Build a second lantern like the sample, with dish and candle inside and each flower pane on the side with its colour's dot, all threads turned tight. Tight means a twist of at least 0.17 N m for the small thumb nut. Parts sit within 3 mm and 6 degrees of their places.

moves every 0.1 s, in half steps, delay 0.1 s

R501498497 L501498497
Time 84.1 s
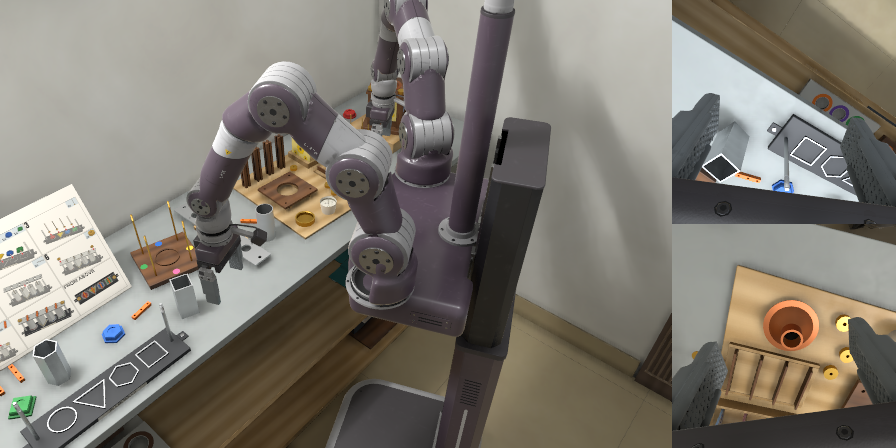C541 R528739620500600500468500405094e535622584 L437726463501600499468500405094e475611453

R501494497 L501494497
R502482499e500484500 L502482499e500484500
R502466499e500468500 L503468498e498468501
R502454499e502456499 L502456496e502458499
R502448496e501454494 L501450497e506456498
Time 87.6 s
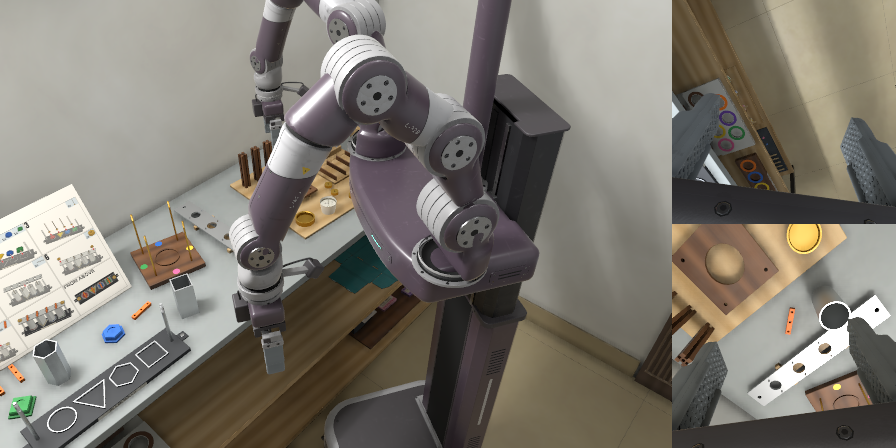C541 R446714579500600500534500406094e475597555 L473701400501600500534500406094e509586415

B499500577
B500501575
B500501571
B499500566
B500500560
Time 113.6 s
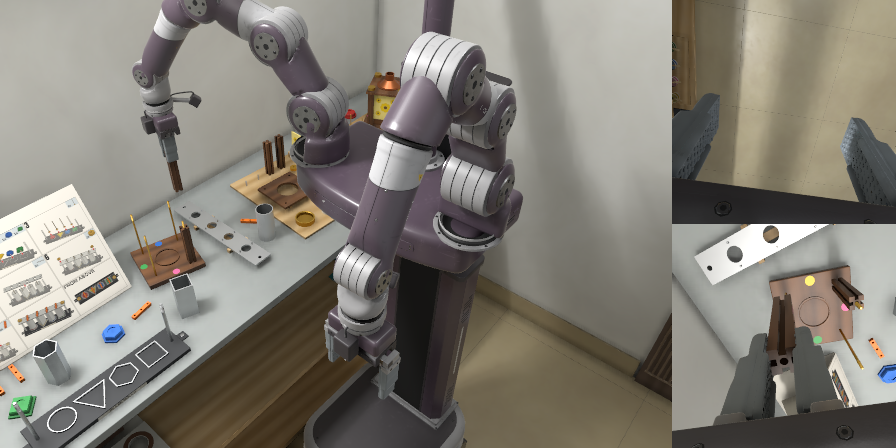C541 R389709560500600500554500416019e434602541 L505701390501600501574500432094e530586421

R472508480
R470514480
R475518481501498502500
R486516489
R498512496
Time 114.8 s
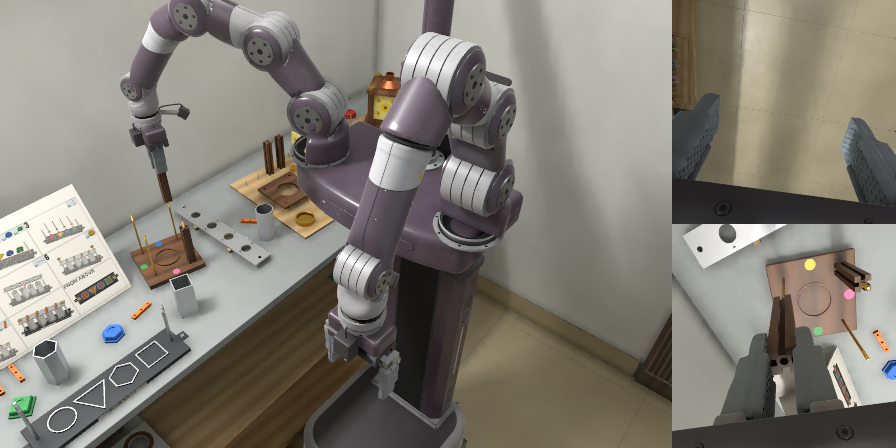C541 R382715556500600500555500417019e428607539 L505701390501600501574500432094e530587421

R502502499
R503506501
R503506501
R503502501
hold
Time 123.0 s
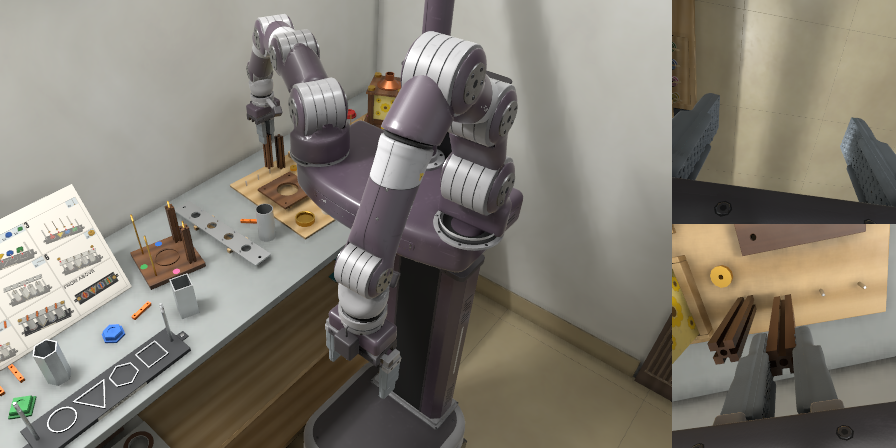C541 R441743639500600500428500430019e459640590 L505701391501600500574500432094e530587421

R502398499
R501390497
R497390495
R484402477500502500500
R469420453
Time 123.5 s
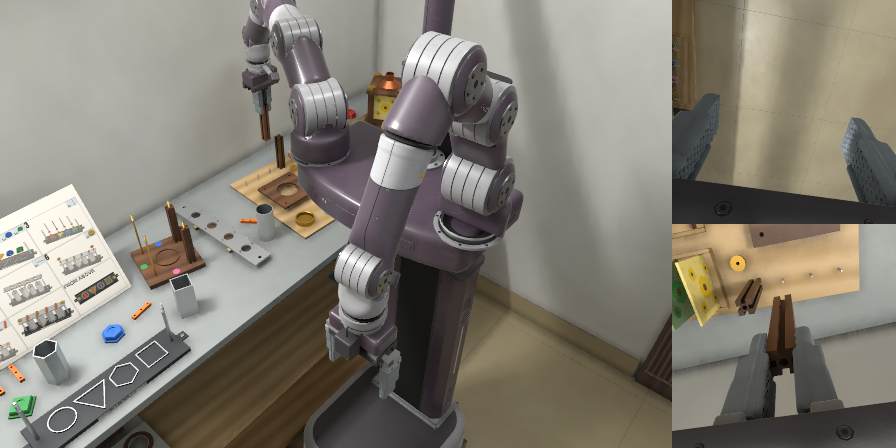C541 R439715637499600501428500431019e460618583 L505701391501600500574500432094e530587421

R452454428497504499500
R436484409497506499500
R431496403
R431498398498504501500
R433498399498506501500
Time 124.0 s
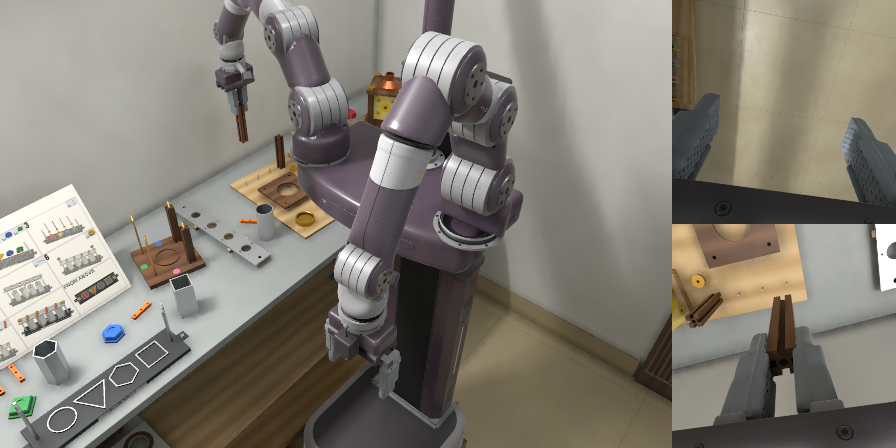C541 R422710614500600501425501434019e451606570 L505701391501600500574499432094e530587421

R433498402498506501500
R433498402498504501500
R432498400498504501500
R432500400498506501500
R433500402498506501500
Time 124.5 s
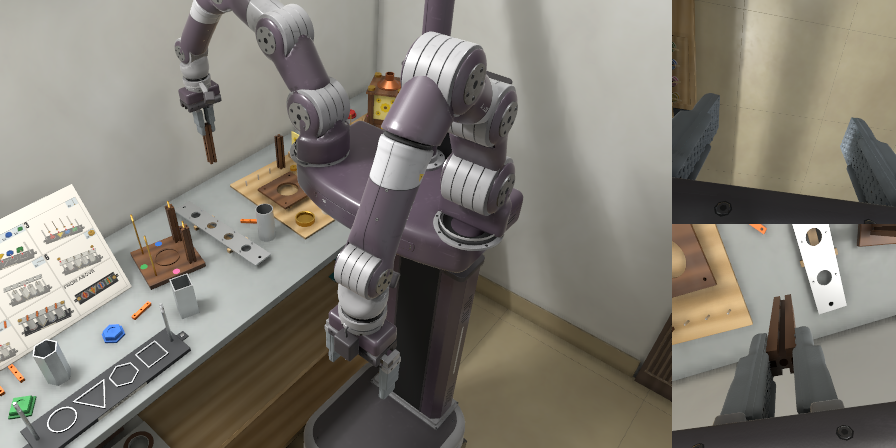C541 R403710587500600501422501438019e440603555 L505701390501600500574500432094e530587421

R433498402498504501500
R433498402498504501500
R433498402498504501500
R431498403499504503500
R431498403499506503500
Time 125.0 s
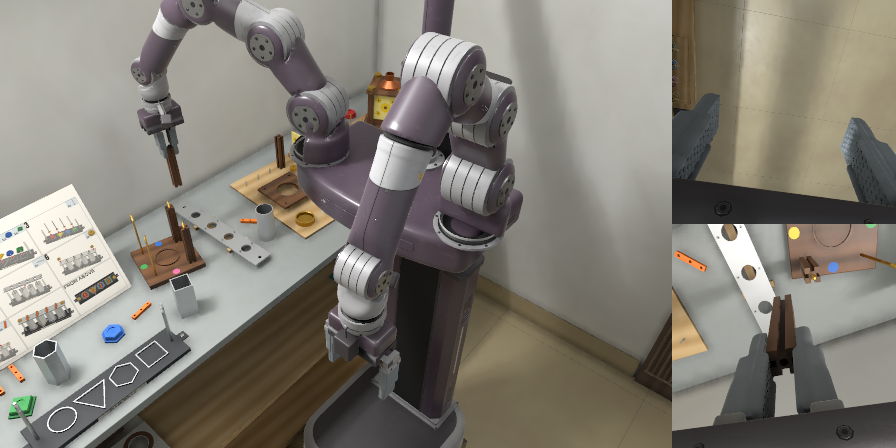C541 R384710560500600501419501441019e430604540 L505701390501600500574500432094e530587421

R433500404498506501500
R439498410498504501500
R447498421499504503500
R460498442
R474498462
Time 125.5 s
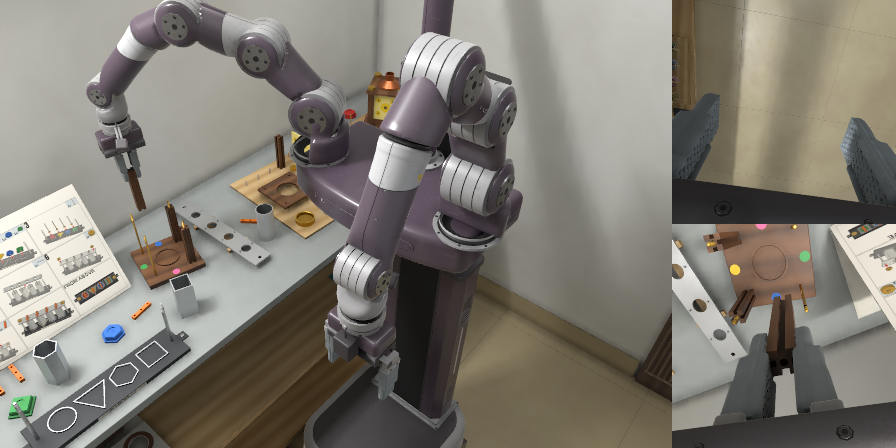C541 R368710538500600501417501445019e422609528 L505701390501600501574500432094e530587421

R487498479
R496498493498502501500
hold
hold
R504498500
hold
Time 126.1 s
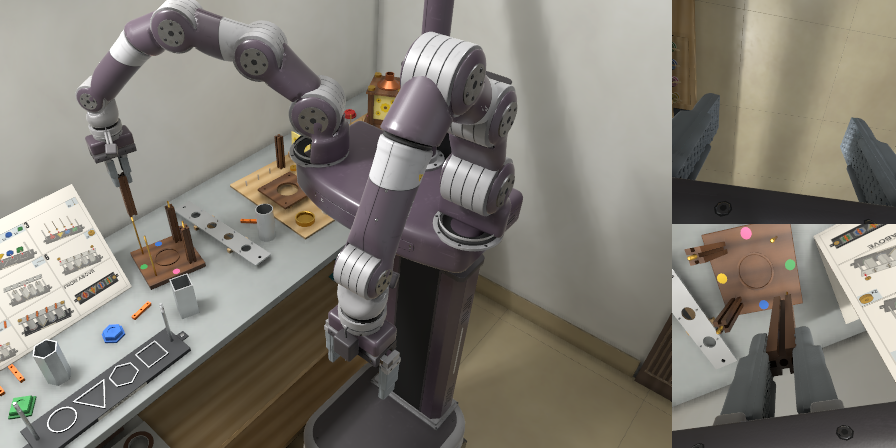C541 R366710535500600500416500445019e421611527 L505701390501600501574500432094e530587421

R497500508
R487504522
R482510531
R481516530501498502500
R488518520
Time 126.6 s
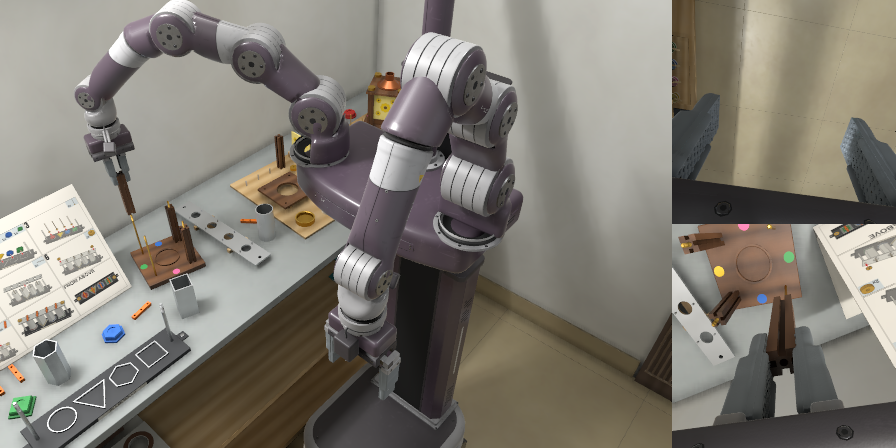C541 R362712540500600500416500445019e418616530 L505701390501600501574500432094e530587421

R497516508
R504510503
R504502500
hold
hold
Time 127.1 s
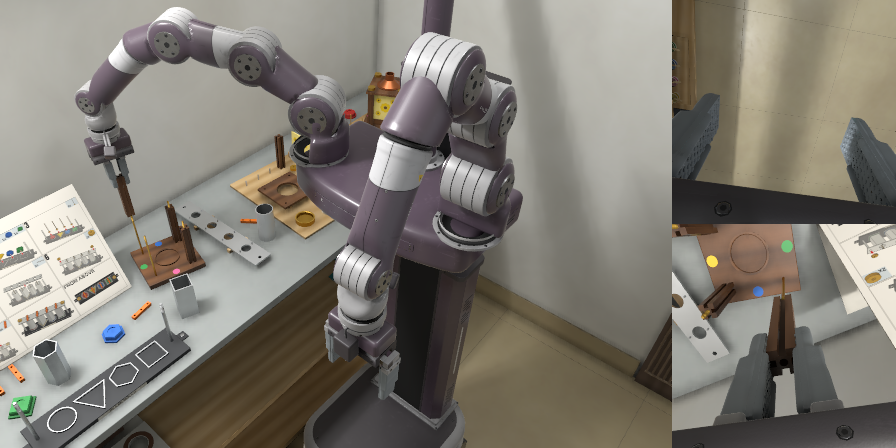C541 R361715542500600500417500445019e417618531 L505701390501600501574500432094e530587421

hold
hold
hold
R505496502
hold
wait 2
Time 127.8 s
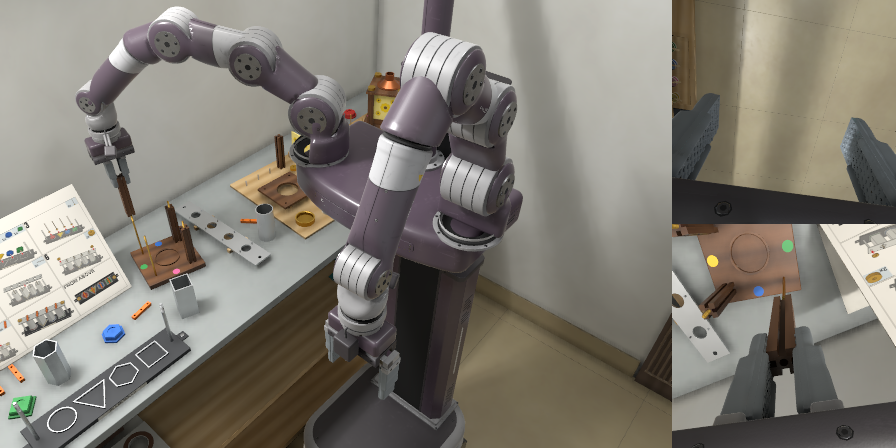C541 R361715542500600500417500445019e417618531 L505701390501600501574500432094e530587421

hold
R502500499
R503502501
R503504501
R504504500
R504504500
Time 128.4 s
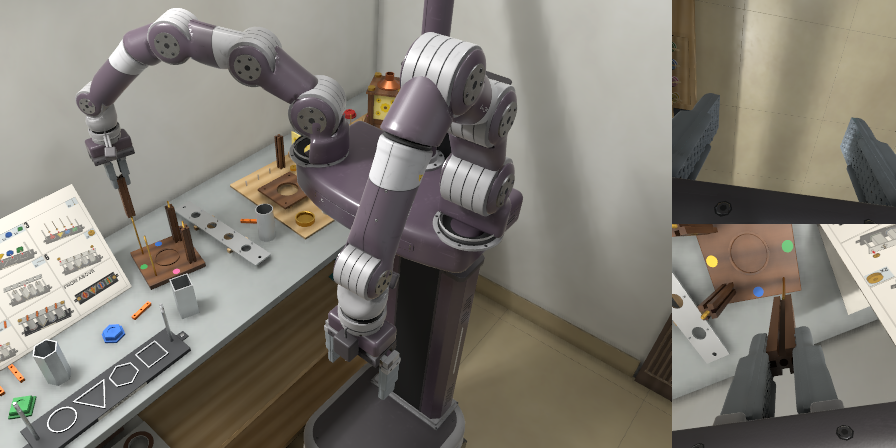C541 R361717542500600500417500445019e417618531 L505701390501600501574500432094e530587421

hold
hold
hold
R503516501
R503536501
R502546499
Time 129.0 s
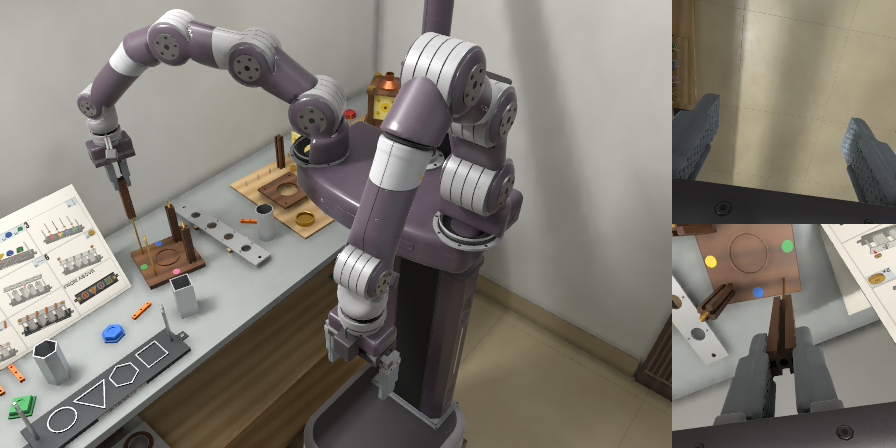C541 R361720542500600500417500445019e416622531 L505701390501600501574500432094e530587421

R502548499
R503550501
R503550501
R503550501
R503548501
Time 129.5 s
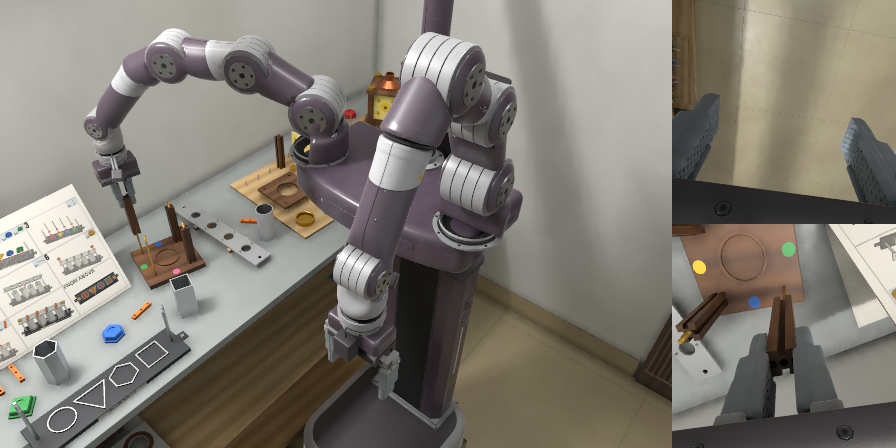C541 R361734542500600500417500445019e412632532 L505701390501600501574500432094e530587421

R503550501
R503548501
R504544500
R504534500
R504524500
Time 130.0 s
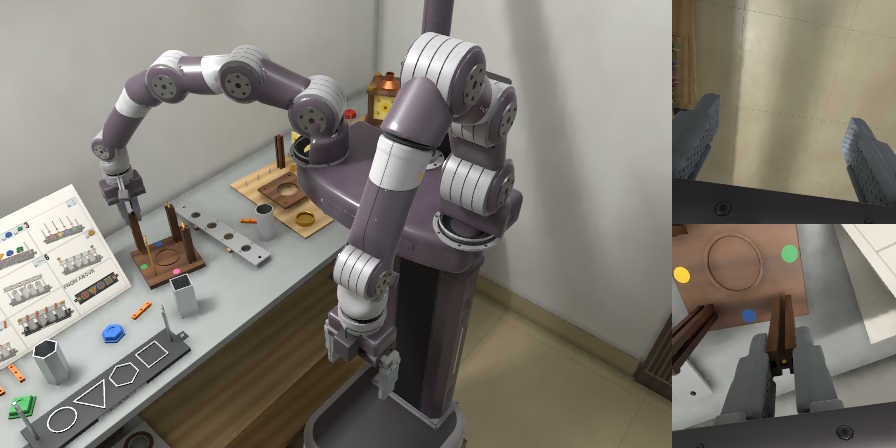C541 R361748542500600500417500445019e410643532 L505701390501600501574500432094e530587421

R503514501
R504506498
hold
hold
R503500501
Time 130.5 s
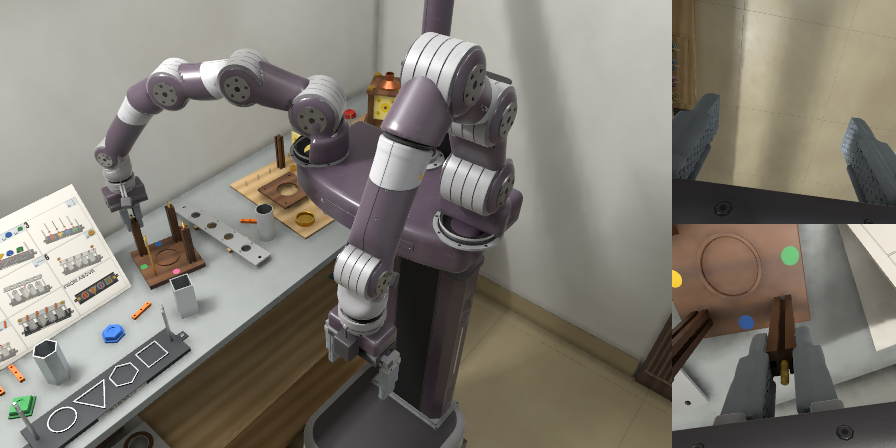C541 R361751542499600501417500445019e410645532 L505701390501600501574500432094e530587421

R503500501497500499517
R503498501
hold
hold
R504494500
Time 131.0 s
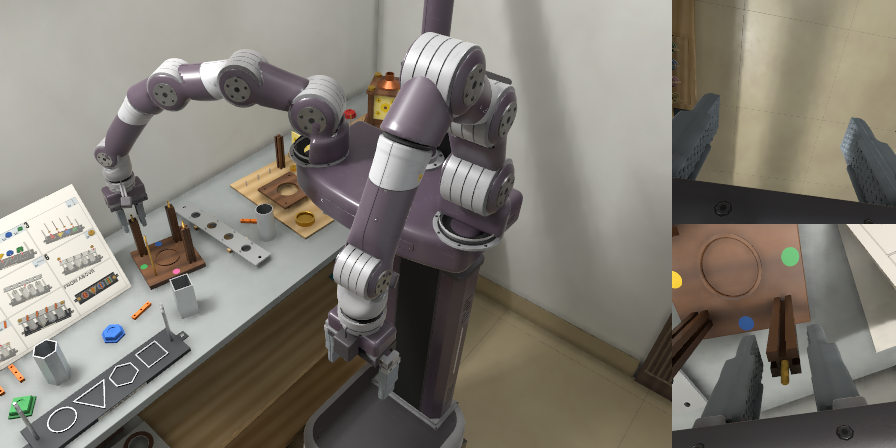C541 R361751542500600499417500445036e410645532 L505701390501600501574500432094e530587421

R504480500
R503464501
R504438503
R512422510
R534436537502498499500
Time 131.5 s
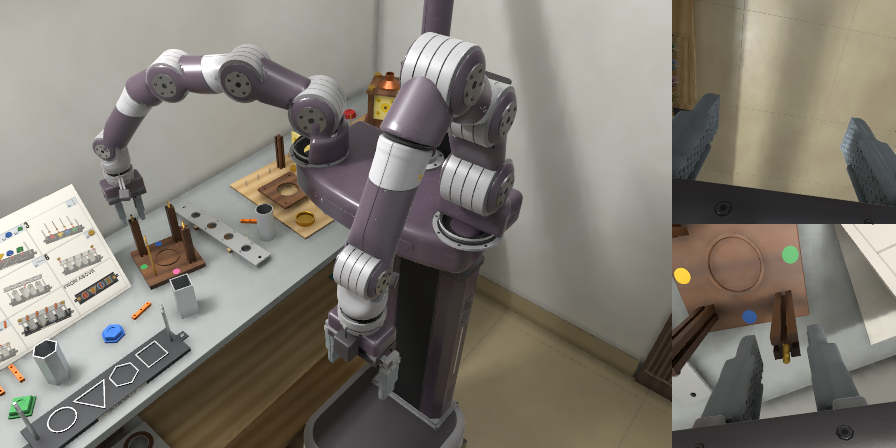C541 R362741543499600500417499445036e412634533 L505701390501600501574500432094e530587421

R559460564502496499500
R572482580499496498500
R577492586499496498500
R577498586500496500500
R580498587502496499500
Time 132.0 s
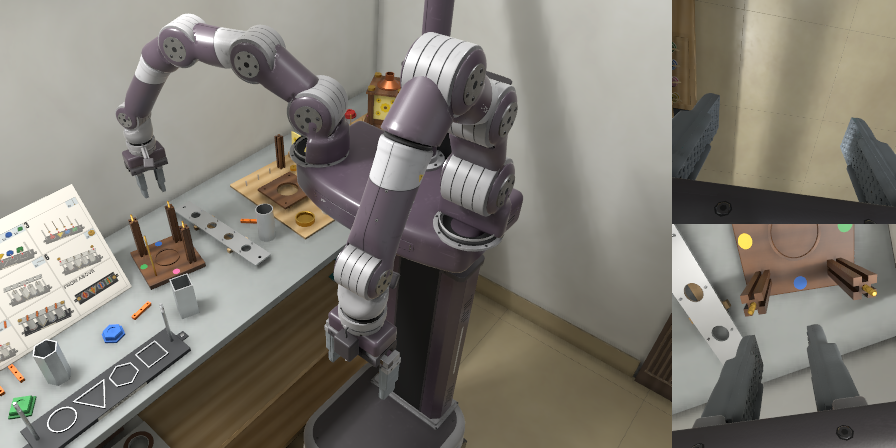C541 R378734562499600500419499442036e422623546 L505701391501600501574500432094e530587421

R578498584501496497500
R579498586501496497500
R579498586502496499500
R578498588502496499500
R577498586500494500500
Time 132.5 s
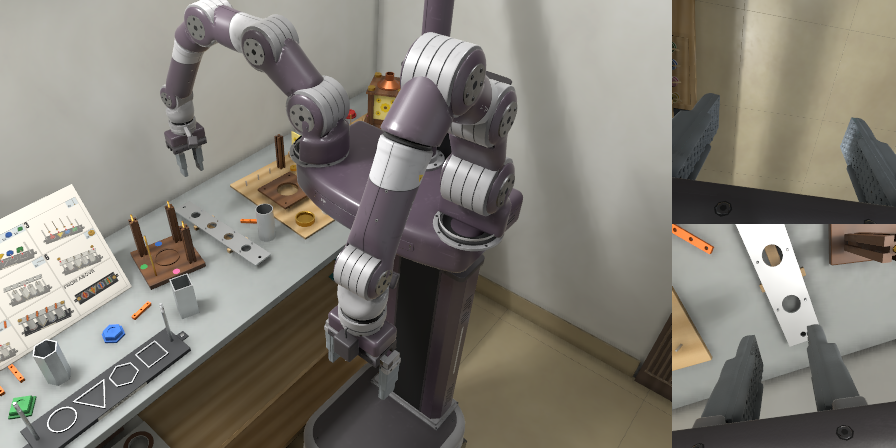C541 R399734585499600500421499439036e433620561 L505701390501600501574500432094e530587421

R579500586
R579500586501496497500
R577498586501496497500
R575498587502496499500
R577500586502496499500
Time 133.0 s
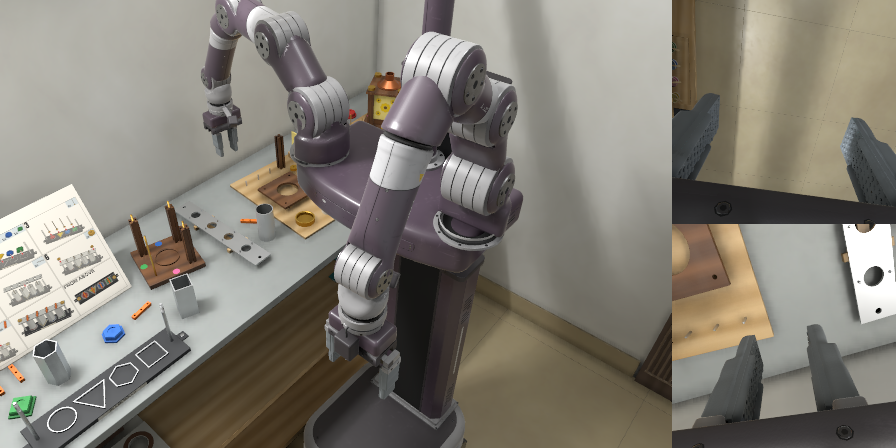C541 R420734609499600499424499435036e447623576 L505701391501600501574500432094e530587421

R577498586502496499500
R575498586502496499500
R576500585502494499500
R576500585
R569504579502496499500
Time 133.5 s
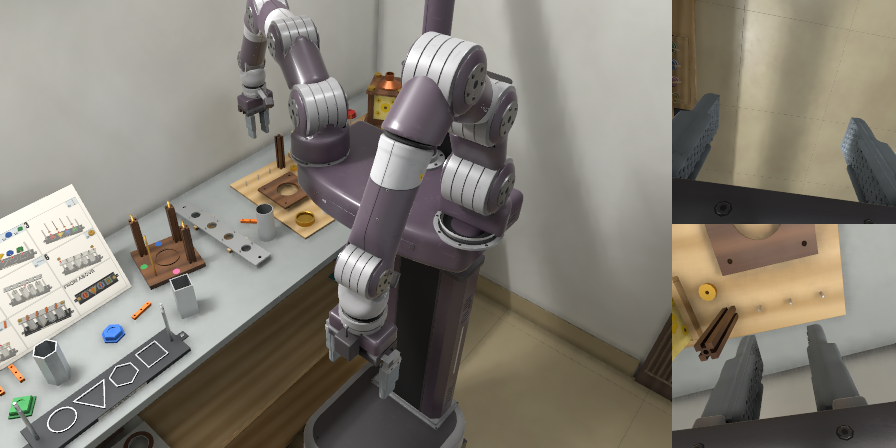C541 R441734633499600499427499432036e461630587 L505701391501600501574500432094e530587421

R561508568502496499500
R539518541
R515524517
R504518504
hold
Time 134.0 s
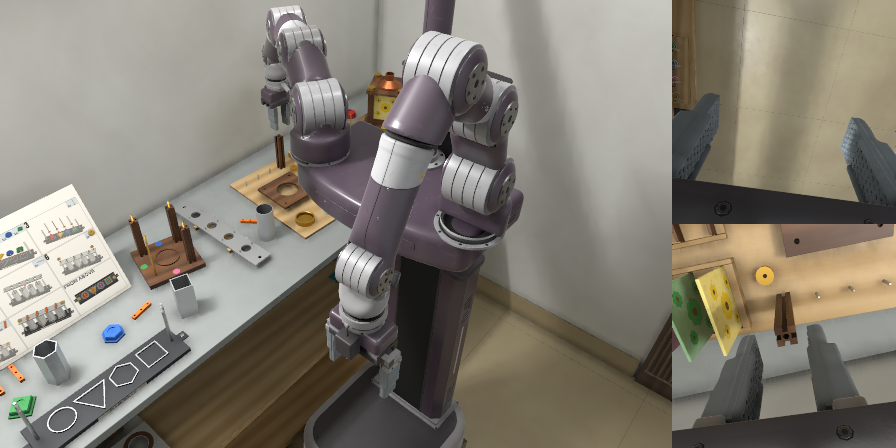C541 R452739645500600499428499431036e466640592 L505701391501600500574500432094e530587421

hold
hold
hold
hold
R498498496
hold
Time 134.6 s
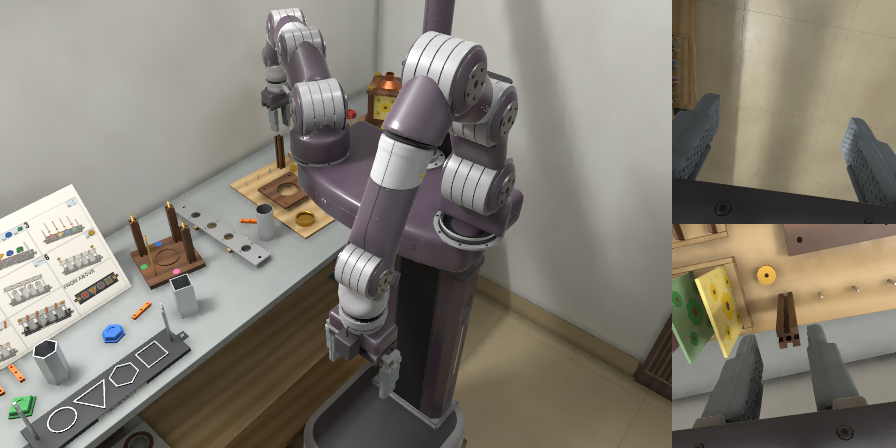C541 R452739645500600500428500431036e466640592 L505701391501600500574500432094e530587421

hold
R501498497
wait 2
R494518505
R488540511
R490548507
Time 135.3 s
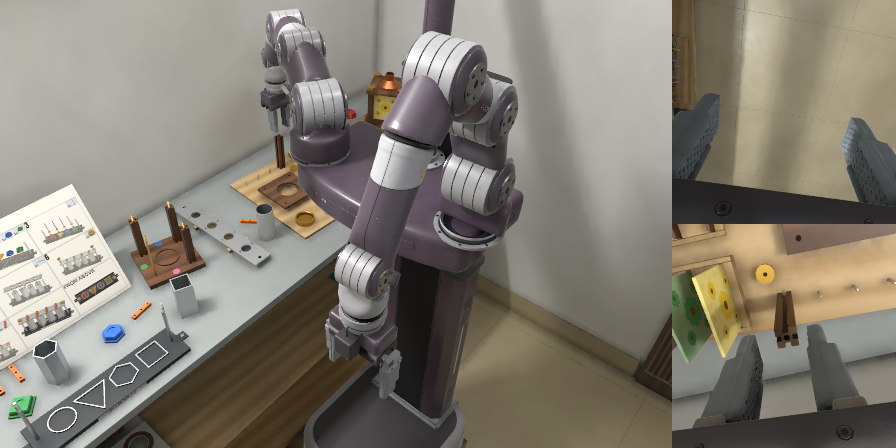C541 R451742646500600499428500431036e465646593 L505701391501600501574500432094e530587421

R496544504
R500538500
R501530497
R501516497
hold
